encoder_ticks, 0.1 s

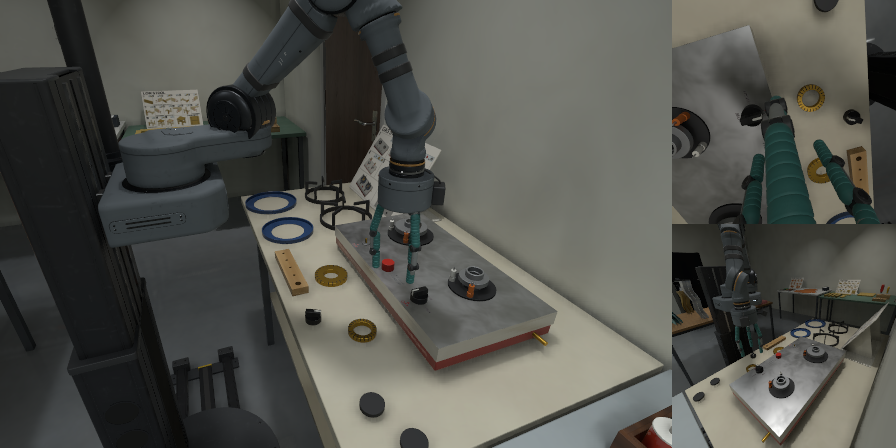R joints -12 52 37 119 -6 27 15, 469 -181 174, 2 0 -100, -89 -45 -1, 79. Torso joints 879. Base. Camera 109 -728 588, 33 83 -45, 93 -37 1
1914,2639,2464,3401,1981,2359,2224,79,879,0,0,2048

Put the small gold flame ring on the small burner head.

1904,2696,2472,3500,2009,2244,2156,79,879,0,0,2048
